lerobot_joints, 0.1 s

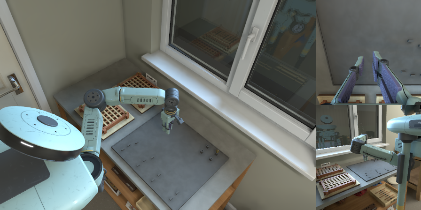R joints -62 108 85 100 71 92 44, 717 90 107, 0 0 -100, -99 -14 0, 20. Torso joints 618. Base. Camera 141 -542 1250, 41 52 -75, 81 -58 4
{"j1.pos": -62.4, "j2.pos": 108.0, "j3.pos": 85.0, "j4.pos": 99.6, "j5.pos": 71.3, "j6.pos": 92.0, "j7.pos": 43.6, "grip.pos": 17, "t1.pos": 618.4, "forward.pos": 0.0, "left.pos": 0.0, "turn_left.pos": 0.0}

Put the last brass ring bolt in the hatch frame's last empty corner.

{"j1.pos": -53.8, "j2.pos": 108.2, "j3.pos": 86.7, "j4.pos": 94.2, "j5.pos": 71.7, "j6.pos": 91.8, "j7.pos": 40.8, "grip.pos": 17, "t1.pos": 618.4, "forward.pos": 0.1, "left.pos": 0.1, "turn_left.pos": 0.0}
